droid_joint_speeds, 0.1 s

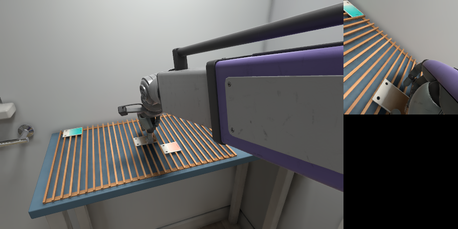R joints -8 75 153 -8 -38 12, 766 100 24, 0 0 -100, 100 0 0, 25, tips 16 17 107, 17 79 105, 7 36 87, -9 32 78, -18 32 70. Torso joints 692. Base. Camera 192 208 396, 84 -29 -45, -33 -94 -1

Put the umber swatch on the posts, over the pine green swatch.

[-0.01, -0.08, 0.013, -0.02, 0.08, 0.03, 0.73, 0.000, 0.000, 0.000, 0.000, 0.000, 0.000, 0.000, 0.000, 0.000, 0.000, 0.000, 0.000, 0.000, 0.000, 0.000, 0.000, 0.000, 0.000, 0.00]
